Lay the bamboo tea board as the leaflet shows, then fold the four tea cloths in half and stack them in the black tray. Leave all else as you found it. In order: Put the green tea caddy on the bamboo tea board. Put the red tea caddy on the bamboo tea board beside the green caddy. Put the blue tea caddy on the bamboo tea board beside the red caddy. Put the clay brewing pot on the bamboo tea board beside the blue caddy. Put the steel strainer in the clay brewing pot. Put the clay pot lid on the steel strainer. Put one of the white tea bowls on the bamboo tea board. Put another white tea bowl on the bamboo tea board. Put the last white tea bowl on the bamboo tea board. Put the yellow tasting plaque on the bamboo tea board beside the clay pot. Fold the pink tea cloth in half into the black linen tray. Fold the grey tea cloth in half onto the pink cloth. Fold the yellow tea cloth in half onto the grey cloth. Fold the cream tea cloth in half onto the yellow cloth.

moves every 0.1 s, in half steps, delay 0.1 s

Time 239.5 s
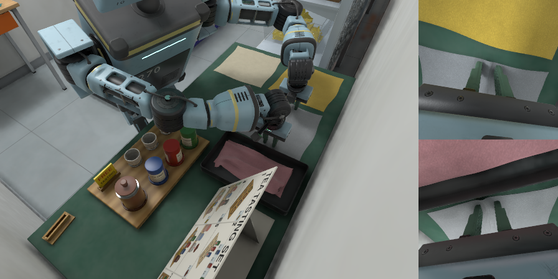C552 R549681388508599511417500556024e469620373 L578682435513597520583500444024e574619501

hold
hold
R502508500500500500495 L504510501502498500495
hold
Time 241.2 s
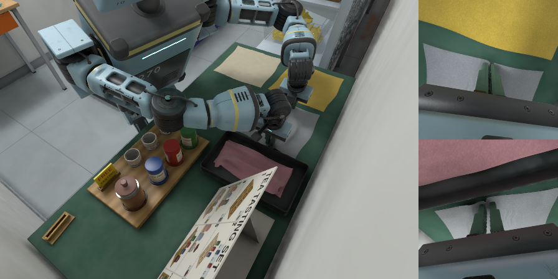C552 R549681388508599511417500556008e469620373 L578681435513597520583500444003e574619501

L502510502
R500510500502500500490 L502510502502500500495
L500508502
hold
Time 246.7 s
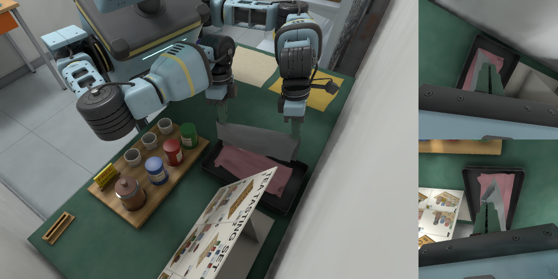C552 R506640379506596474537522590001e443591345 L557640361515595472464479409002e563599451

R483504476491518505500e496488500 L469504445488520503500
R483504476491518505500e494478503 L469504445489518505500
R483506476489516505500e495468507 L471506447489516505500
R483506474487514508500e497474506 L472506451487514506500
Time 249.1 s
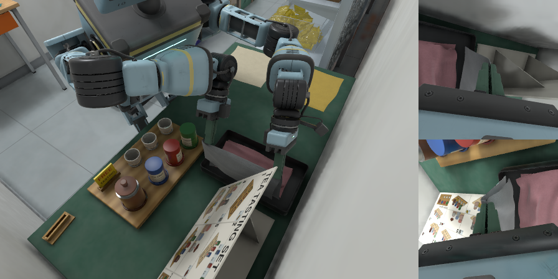C552 R495645363483584448550552569001e444575351 L540646333492583444450448431002e554610440

R502496498502500498500 L498494498498498500500
R501500496 L498500496
R500508496 L500508496
R501514494 L499514494
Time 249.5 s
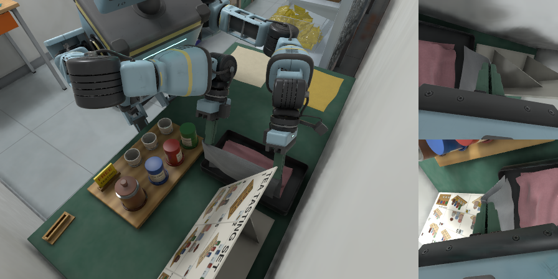C552 R495645362484585449550551569001e443575350 L540645333492582444450448431002e554610440

R501516494 L499516494
R501516496 L500518496
R500518498 L501518496
R502520500 L502518498
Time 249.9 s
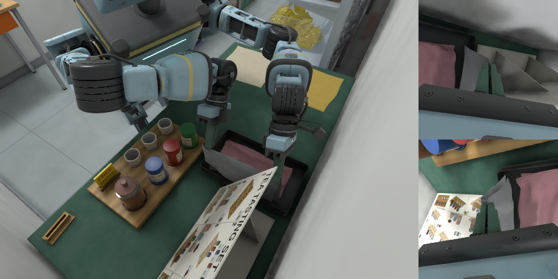C552 R495648361484585449550551569001e443577349 L540649332492582444450448431002e554611439

R502518502 L502518502
R505516505 L505518505
R507516509 L507516509
R507516511 L507514511
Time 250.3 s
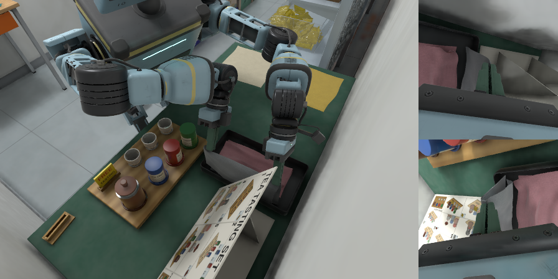C552 R496652362484585449550551569001e445580349 L540653332492582444450448431002e554614439

R508514513 L510514513
R510514515 L510514515
R510514517 L510514515502500498500
R510514517502500498500 L510514515
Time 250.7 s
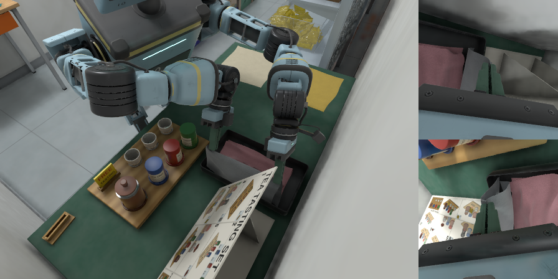C552 R498656365484585449550552569001e448582351 L542656335492582444450448431002e556616442

R510512515 L510512515
R510512515 L510512515
R510514517 L510514517
R510514517e516502514 L510514517502500500500
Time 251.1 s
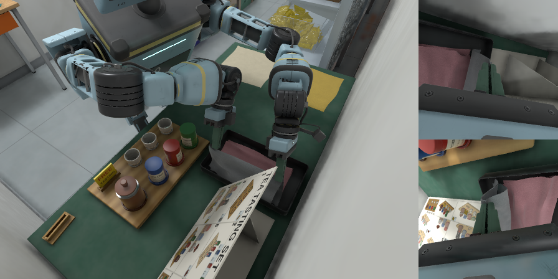C552 R500658368485585450551550570001e451584353 L545659338493583444450449430002e558617445

R510514515502500500500 L510514515
R510512515 L510514515
R510514515 L512516517
R510514517502500498500 L510512515502500498500
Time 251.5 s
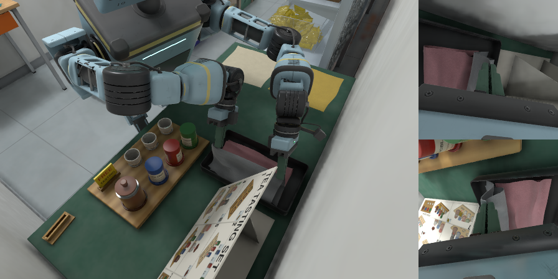C552 R502661371485586451551550570001e454585355 L547662342493583445450450430002e560618448

R510514517 L510514515e508498513
R510512515 L510514515
R510514515 L510514517
R510514515502500500500 L510514517502500500500
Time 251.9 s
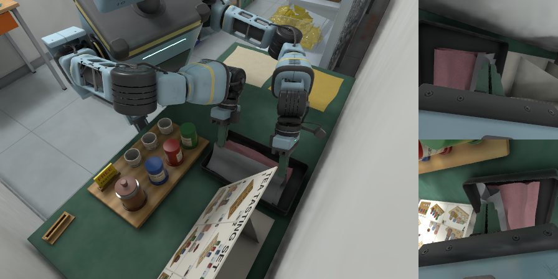C552 R505664375486586451551549571001e457588357 L549665345494584446449451429002e562619451

R510514515 L510514515
R510512515 L510512513
R510514517502500498500 L512514515502502500500
R510514517 L512512517
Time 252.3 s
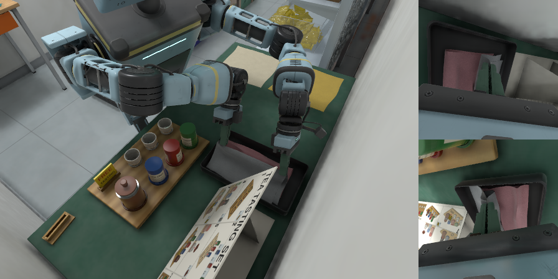C552 R507667378486587452552548571001e459590359 L551667348494584447449452429002e563620454

R510512515 L510514517502500498500
R510512515 L510512515
R510512517502500500500 L510512517
R512512517 L512512517
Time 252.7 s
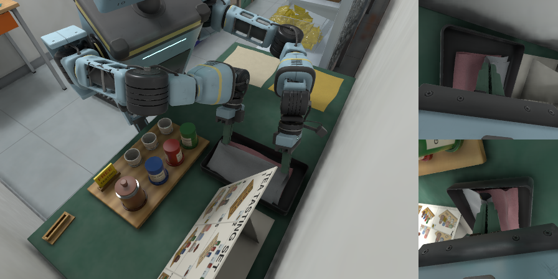C552 R509670382486587453552547571001e462593362 L553670352495585448448453428002e565621457

R512512517 L512512517
R510512517 L510512517
R510510517 L510512517502500500500
R510510515 L510512515
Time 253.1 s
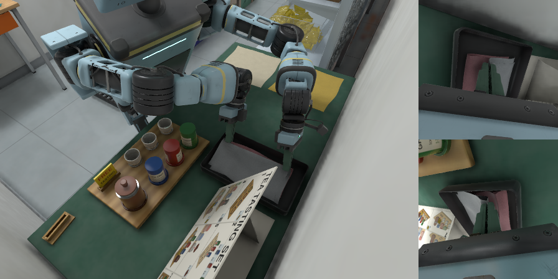C552 R512672385487587453552546572001e464595365 L556673356495585448448453428002e566623461

R510510513502500498500 L510510513
R507508511 L507508511
R505506509 L505506507
R503504508 L505504505
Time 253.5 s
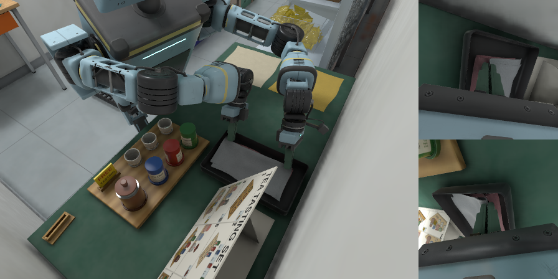C552 R513674388487588454552545572001e466597367 L558675358495586449448454428002e567624463

R502504504
L502500502
hold
hold
hold
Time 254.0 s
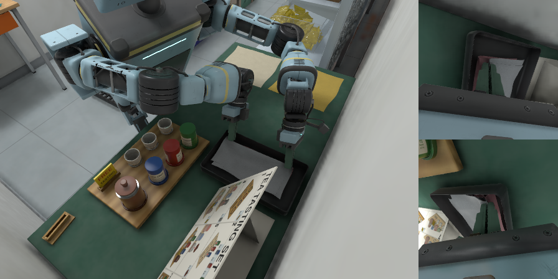C552 R514675389487588454552545572001e467598368 L558675359495586449448454428002e567624464

R502500504 L502500502502500498500
R503500506e503496506 L503500506
R503500506502500500500e503492506 L503500506502500498500
R503500506e500496502 L505502505502500498500
L502500504
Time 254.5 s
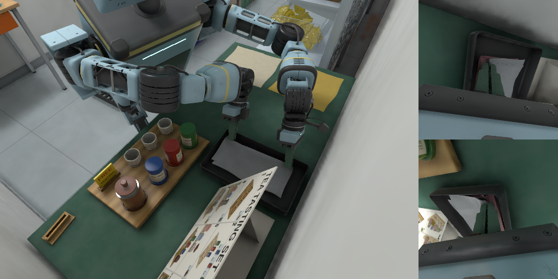C552 R514675389488588454552545572001e467597369 L559675360496586450448455427002e568624465

R500500502
hold
hold
R498498498502500500517 L498500496500500500516
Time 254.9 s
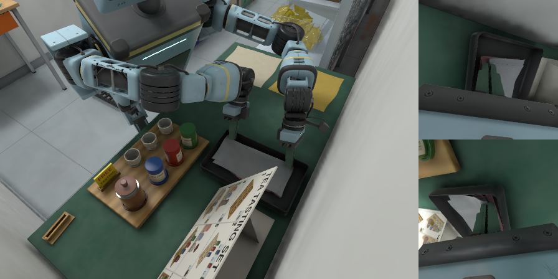C552 R515675390488588455552545573001e467597369 L559675360497587450447456427002e568623465

R497496494 L495498495
R495496493 L495496493
R495498495 L497496494
R498498496
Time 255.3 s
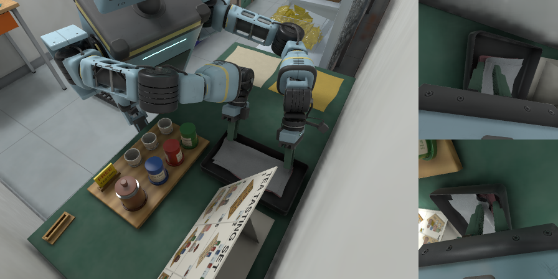C552 R514674389488589456552544573018e466597368 L558675359497587450447456427018e567623464

hold
R500498500 L500498500
R500496502 L498496502
R500492504 L499492504e504488503
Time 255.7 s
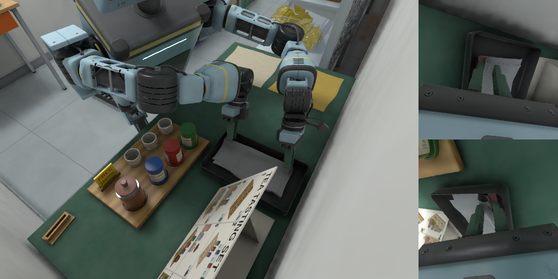C552 R514674389488589456553544573018e466597367 L558675359497587450447456427018e567623464

R503488508 L501488508
R503484510 L501484510
R503480510 L501480510
R503476512 L501478512
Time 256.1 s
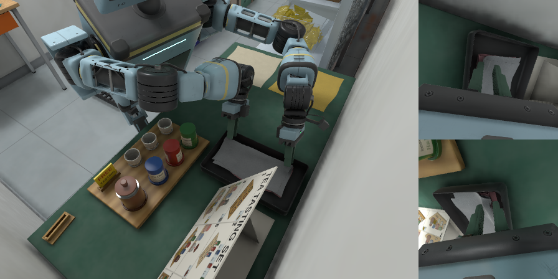C552 R514672390488589456553544573018e466596368 L558672361497586450447456427018e568621465

R504474514e505498507 L500474514
R504470516e504508503 L500470518
R504468518e502514500 L500466520
R504464518e504518501 L501464522
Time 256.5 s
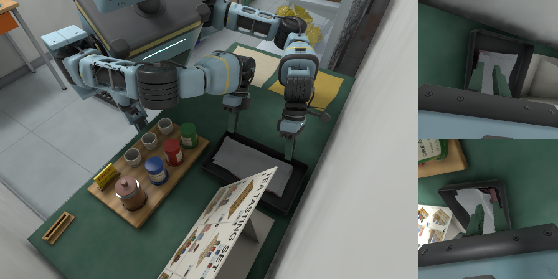C552 R515666393488589456552544573018e467595369 L558667364497586450447456427018e570618468

R504462518e504514503 L502464520
R504468518e505512505 L502470518
R504474514e507506509 L500474514
R503482510e507506509 L499480510
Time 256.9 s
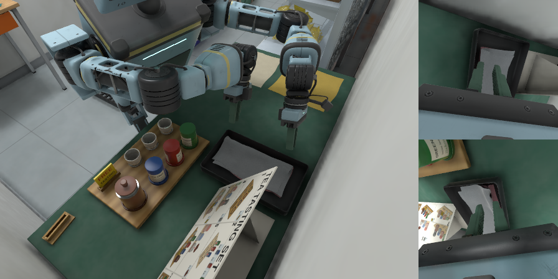C552 R516658397488589456553544573018e467598369 L559659368497586450447456427018e571615472

R503488506e505508505 L501490508
Re502506502 L502492502
hold
hold
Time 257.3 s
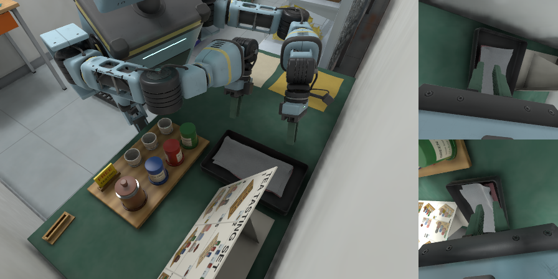C552 R516655398488589456553544573018e468599370 L559656370497586450447456427018e572614474

hold
R495504493502500500500
R492508485504500500495e488492481
R487512473510500499500e478482468
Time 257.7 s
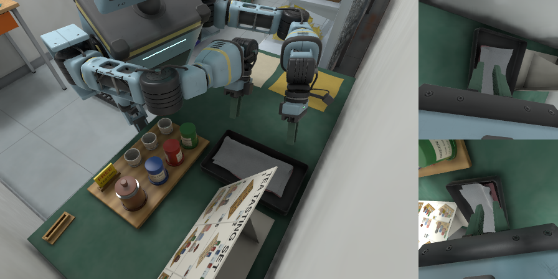C552 R516656398488589456553544573018e468599369 L559656370497586450447456427018e572614473

R481516464514500500496e468480458
R476520453518500500500e457494443
R473524445522500497500e447510434
R470526441524500497500
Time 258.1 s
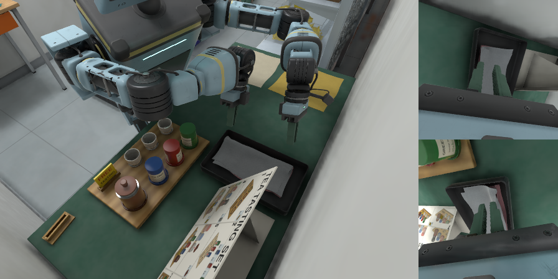C552 R512659390488593464553536577008e461597360 L559656370497586450447456427018e572614473

R470528441522500499491
R475528449518500500500
R481526458514500498500
R484526470510502499500
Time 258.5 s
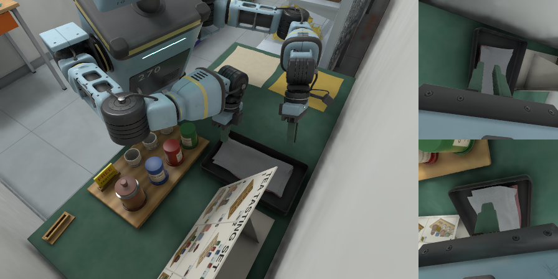C552 R506665378490597480553523582000e449602347 L559656369497587450447456427018e572613473

R487526479506502499500
R492524487
R495524493
R497520494
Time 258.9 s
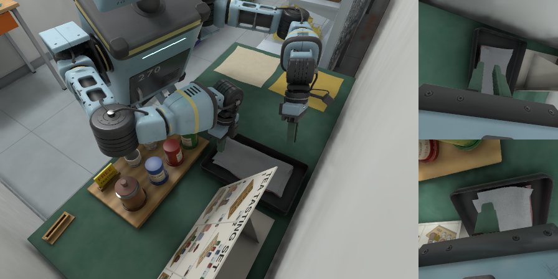C552 R503670373490598485554518582000e443606343 L559656369497587450447456427018e572613473

R498516496
R498512496
R498508498502500500500
hold
